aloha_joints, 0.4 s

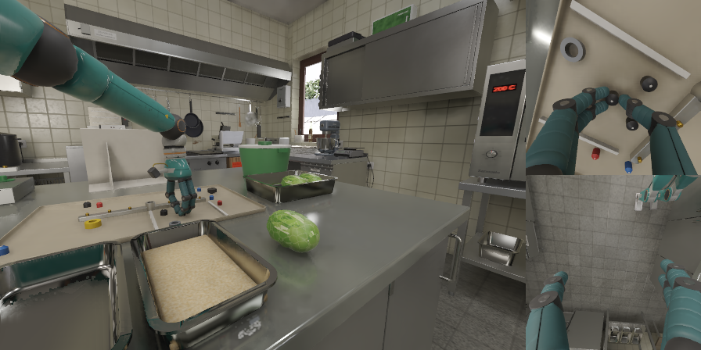R joints -3 147 14 63 -36 106 85, 385 -456 444, 0 0 -100, 0 100 0, 126, tips 0 -75 146, 12 74 147, -12 74 147. L joints 75 87 -93 51 -58 70 78, 428 656 23, 1 -6 -100, -23 97 -6, 13, tips 0 16 146, 12 -14 147, -12 -14 147. Torso joints 471. Base. Head 45 10. Camera 173 66 229, 70 70 -17, 71 -71 0
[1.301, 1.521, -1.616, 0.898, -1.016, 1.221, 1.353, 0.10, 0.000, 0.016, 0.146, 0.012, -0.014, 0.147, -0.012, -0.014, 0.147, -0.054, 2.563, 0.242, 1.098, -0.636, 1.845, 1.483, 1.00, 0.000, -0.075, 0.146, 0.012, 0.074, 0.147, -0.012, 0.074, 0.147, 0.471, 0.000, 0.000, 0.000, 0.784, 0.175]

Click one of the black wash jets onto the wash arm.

[1.332, 1.545, -1.611, 0.917, -1.034, 1.253, 1.366, 0.00, 0.000, 0.007, 0.143, 0.012, -0.008, 0.145, -0.012, -0.008, 0.145, -0.054, 2.563, 0.242, 1.099, -0.636, 1.845, 1.483, 1.00, 0.000, -0.075, 0.146, 0.012, 0.074, 0.147, -0.012, 0.074, 0.147, 0.471, 0.000, 0.000, 0.000, 0.784, 0.175]
